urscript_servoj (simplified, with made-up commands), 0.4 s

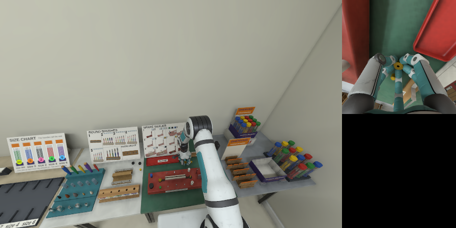R joints -2 60 94 -11 35 47, 568 -12 16, -14 -12 -98, 81 -59 -4, 21, tips 0 -19 148, 16 -5 146, 9 15 146, -12 15 148, -19 -6 148. Torso joints 755. Base. Camera 29 177 956, 80 -9 -60, -11 -99 0
servoj([-0.0300, 1.0389, 1.6331, -0.1958, 0.6189, 0.8284])
rq_move(221)
set_thumb([0.000, -0.019, 0.148])
set_index([0.016, -0.005, 0.146])
set_middle([0.009, 0.015, 0.146])
set_ring([-0.012, 0.015, 0.148])
set_little([-0.019, -0.006, 0.148])
set_torso([0.755])
set_base([0.000, 0.000, 0.0000])

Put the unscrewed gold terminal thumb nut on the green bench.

servoj([-0.0305, 1.0417, 1.6324, -0.1971, 0.6193, 0.8274])
rq_move(213)
set_thumb([0.000, -0.021, 0.146])
set_index([0.019, -0.007, 0.146])
set_middle([0.012, 0.018, 0.146])
set_ring([-0.013, 0.017, 0.146])
set_little([-0.019, -0.006, 0.147])
set_base([0.000, 0.000, 0.0002])
